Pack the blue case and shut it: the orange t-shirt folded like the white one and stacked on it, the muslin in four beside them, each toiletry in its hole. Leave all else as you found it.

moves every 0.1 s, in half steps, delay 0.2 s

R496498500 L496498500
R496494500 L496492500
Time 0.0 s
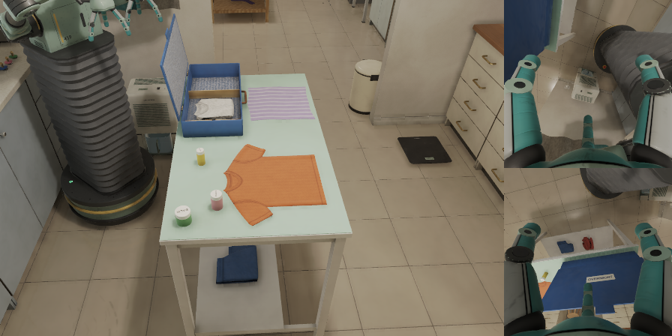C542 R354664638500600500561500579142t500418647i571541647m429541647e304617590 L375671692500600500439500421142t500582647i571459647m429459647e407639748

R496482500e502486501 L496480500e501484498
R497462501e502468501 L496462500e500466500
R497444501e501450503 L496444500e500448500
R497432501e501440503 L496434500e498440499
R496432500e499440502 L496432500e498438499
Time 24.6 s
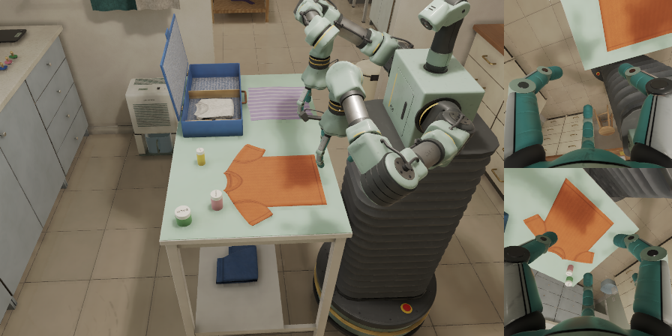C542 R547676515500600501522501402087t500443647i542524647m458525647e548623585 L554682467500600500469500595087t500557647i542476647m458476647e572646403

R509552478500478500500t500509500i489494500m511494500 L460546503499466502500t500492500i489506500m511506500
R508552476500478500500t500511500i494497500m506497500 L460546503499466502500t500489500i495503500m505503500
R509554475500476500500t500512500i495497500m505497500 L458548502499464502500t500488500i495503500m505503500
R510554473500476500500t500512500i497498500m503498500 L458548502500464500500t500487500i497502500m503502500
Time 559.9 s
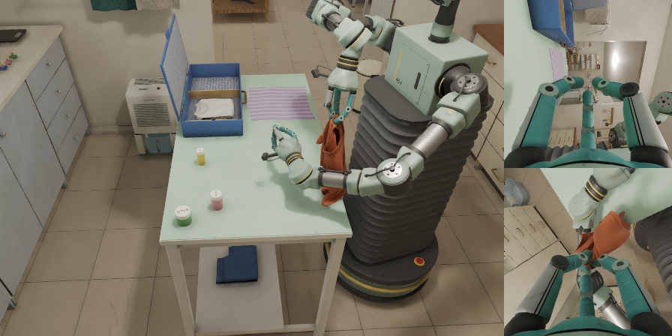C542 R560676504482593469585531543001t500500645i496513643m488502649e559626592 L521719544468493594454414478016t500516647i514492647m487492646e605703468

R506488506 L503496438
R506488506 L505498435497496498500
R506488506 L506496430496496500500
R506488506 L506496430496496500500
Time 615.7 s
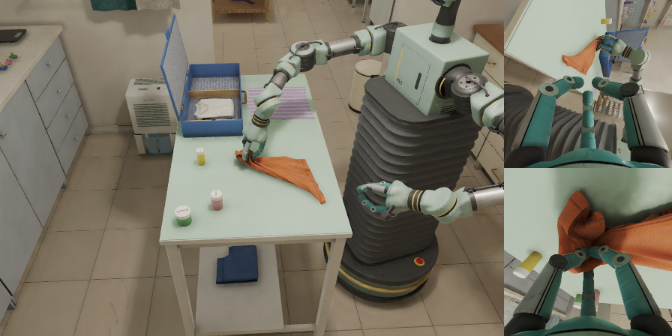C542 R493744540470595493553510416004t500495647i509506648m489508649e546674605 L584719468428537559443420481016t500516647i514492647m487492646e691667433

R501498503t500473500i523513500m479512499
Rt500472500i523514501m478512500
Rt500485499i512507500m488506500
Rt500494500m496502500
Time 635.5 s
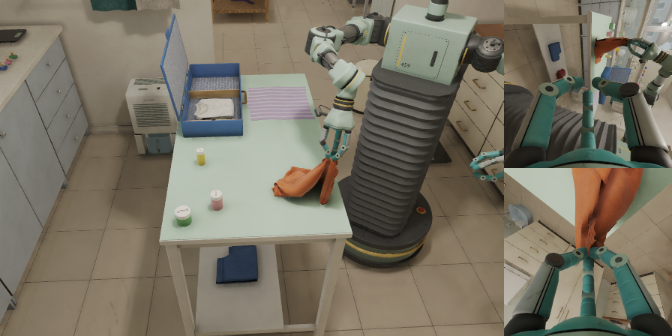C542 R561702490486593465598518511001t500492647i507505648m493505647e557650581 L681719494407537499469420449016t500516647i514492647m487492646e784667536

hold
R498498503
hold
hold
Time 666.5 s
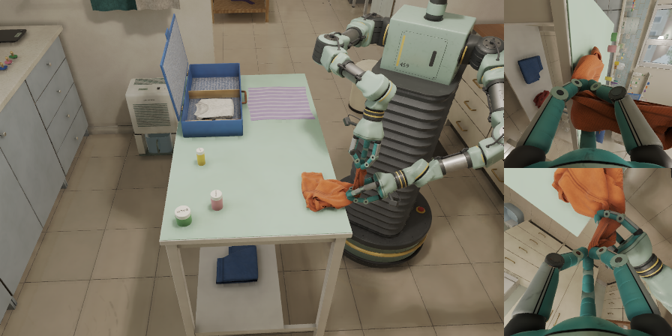C542 R585711491487594468598517511000t500492647i506505647m493504647e563653574 L582746491406534490476418447000t500505648i505497648m495497649e701695504

hold
hold
hold
hold
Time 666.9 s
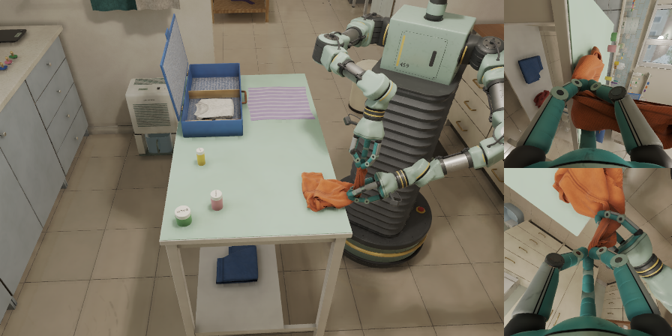C542 R585711491487594468598517511000t500492647i506505647m493504647e563653574 L583746491406534490476418447000t500505648i505497648m495497649e702695504

hold
hold
R505490503 L515506507
R508488503 L516506508
L518506509
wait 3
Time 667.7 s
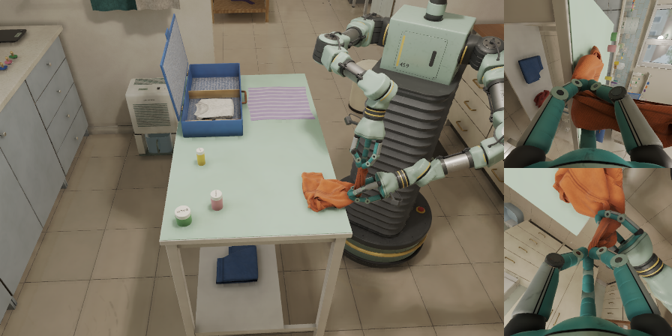C542 R586711491487594468598517512000t500492647i506505647m493504647e564653574 L584746491406534490477418447000t500505648i505497648m495498649e702694504

R505488503 L515508507i462522460
R508488505 L519508507
hold
R507488504
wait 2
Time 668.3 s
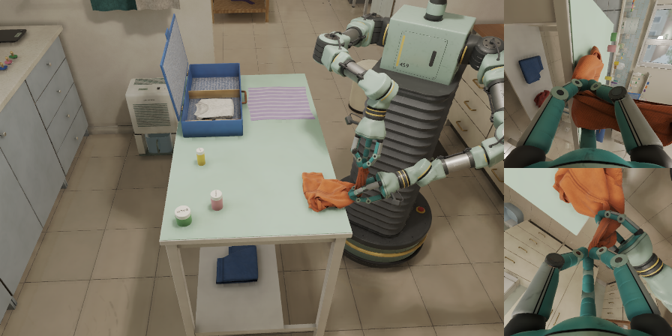C542 R586710491488594468598517511000t500492647i506505648m493504647e564652574 L585746491406533490477418447000t500505648i505498648m495498649e703694504

hold
R505488503 L518508509
R508488503 L521508508
L521508508
hold
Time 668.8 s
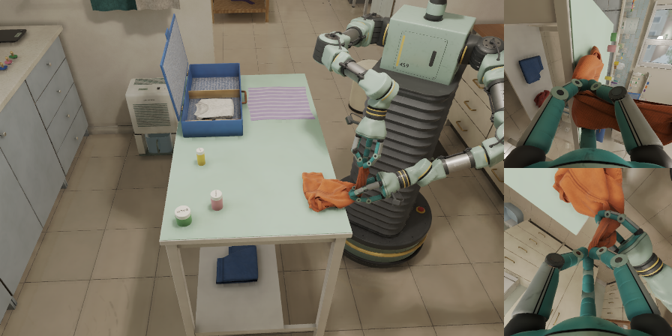C542 R587710491488594468598517511000t500492647i506505648m493504647e564652574 L585746491406533490477418447000t500506648i505498648m495498649e704694504

R505488503
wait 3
R507488504 L519508507
R508488505 L522508509
hold
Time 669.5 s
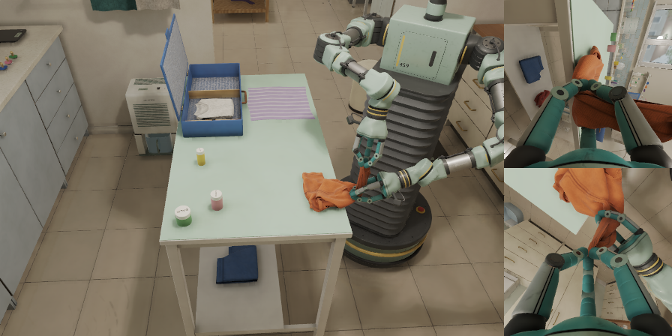C542 R587710491488594468598517511000t500492647i506505648m493504647e564652574 L586746491406533490477418447000t500506648i505498648m495498649e704694504

R507490504
hold
hold
hold
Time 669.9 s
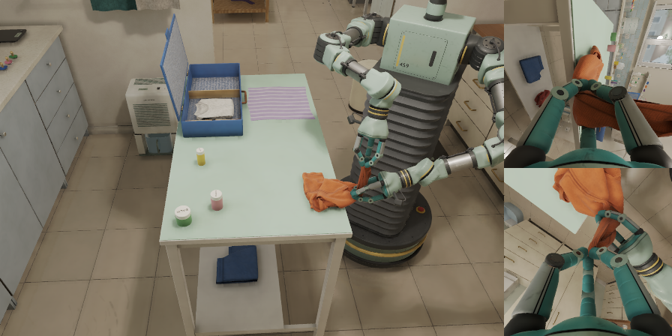C542 R588710491488594468598517512000t500492647i506505648m493504647e565652574 L586746491406533490477418447000t500506648i505498648m495498649e705694503

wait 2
R505488503 L519510507
R508488503 L524510508
hold
R507486504
hold
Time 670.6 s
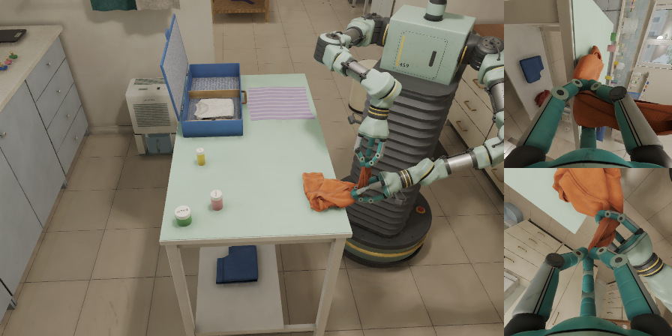C542 R589710491488594468598517512000t500492647i506505648m493504647e565652574 L587746491406533490477418447000t500506648i505498648m495498649e706694503

hold
hold
R505488503 L521508508
R510488504 L525508509
hold
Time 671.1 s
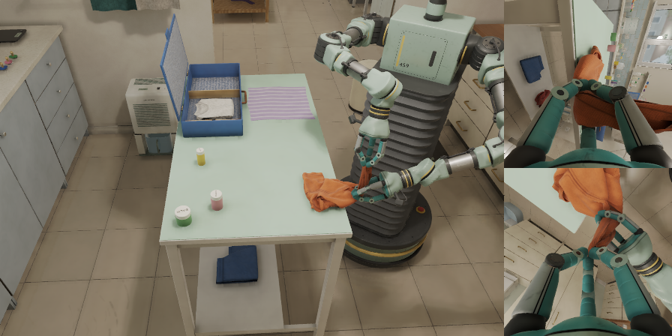C542 R589710492488594468598517512000t500492647i506505648m493504647e565652574 L587746491406533490477418447000t500506648i505498648m495498649e706694503

hold
hold
hold
hold
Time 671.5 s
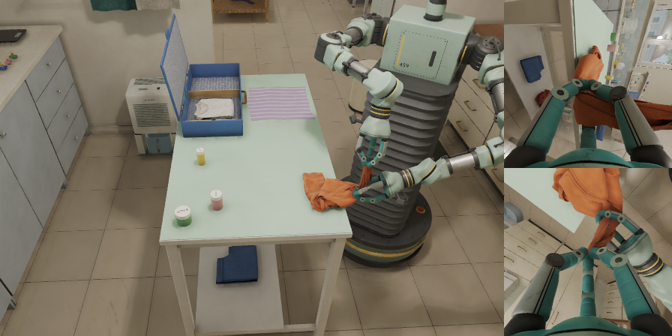C542 R590710492488594468598517511000t500492647i506506648m494504647e565651573 L588745491406533490477418447000t500506648i505498648m495498649e707694503

R508488503 L522512509
R511488505 L525512509
L525510509
L524510508
R505488503
hold
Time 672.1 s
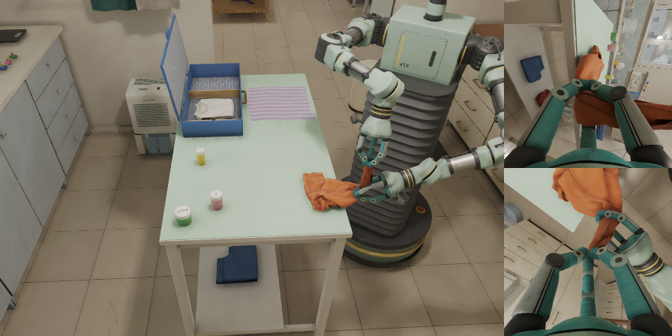C542 R591710492488594468598517511000t500492647i506506648m494504647e566651573 L589745492406533490477418447000t500506648i505498648m494499649e708694503

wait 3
R508488503 L524510508
R511488505 L528510508
hold
hold
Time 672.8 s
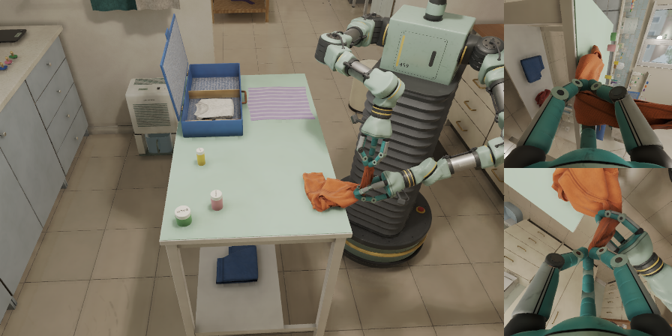C542 R591710492488594468598517512000t500492647i506506648m494504647e566651573 L589745492406533490477418447000t500506648i505498648m494499649e708694503

hold
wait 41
R506488506 L521510511501498498500
R508488510 L524510515501496498500
R509488512 L524510518501494498500
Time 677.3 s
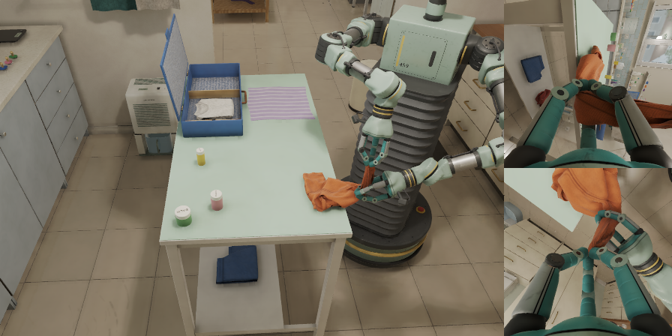C542 R592710492488594468598517512000t500493647i506506648m494504647e566651573 L590745492406533489477418447000t500506648i505498648m494499649e709694503

R508488514 L526512519500494496500
hold
L523512512500498496500
hold
